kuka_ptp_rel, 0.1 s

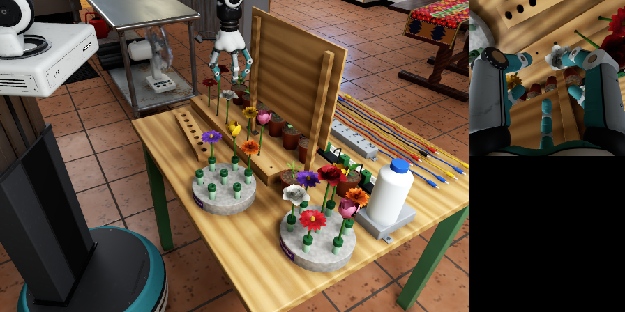R joints -30 43 93 0 45 -12, 564 292 1067, 0 -1 -100, 74 67 0, 77, tips 0 -47 146, 44 -14 147, 27 37 146, -28 38 146, -44 -14 147. Torso joints 880. Base. Camera 669 -820 1578, -6 79 -61, 100 8 1

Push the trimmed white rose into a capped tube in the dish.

PTP_REL {A1 -0.78, A2 1.73, A3 -0.70, A4 -0.12, A5 -1.23, A6 0.24}
GRIP(77.3)
